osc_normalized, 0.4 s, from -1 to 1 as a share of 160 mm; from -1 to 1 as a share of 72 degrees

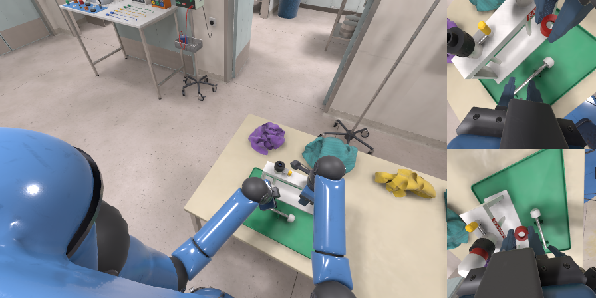R 559 -55 149, 10 4 -99, -98 18 -10, 29. L 518 54 120, 47 -21 -86, -76 -59 -27, 28. Base. Camera 98 36 867, 56 30 -77, 47 -88 0

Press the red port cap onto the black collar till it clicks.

[0.232, 0.405, 0.292, -0.002, 0.016, -0.001, 1.00, 0.000, 0.000, 0.000, 0.000, 0.000, 0.000, 0.40, 0.000, 0.000, 0.000]
